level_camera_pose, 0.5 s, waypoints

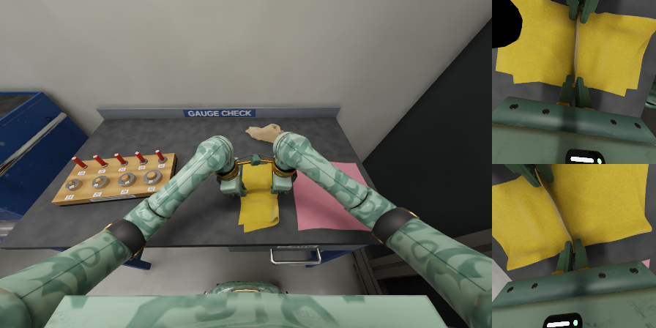R 99 509 286, -7 100 1, 7 -1 100, 6. L -11 507 276, 32 95 -1, -4 0 -100, 7. Base. Head 0 52. Camera 1343, 0 79 62, 100 0 0
R525627322493600501507499600006 L497627319532595499496500400007 B500500500 E500500

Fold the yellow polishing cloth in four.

R525628321493600501507500600006 L497627319531595499496500400002
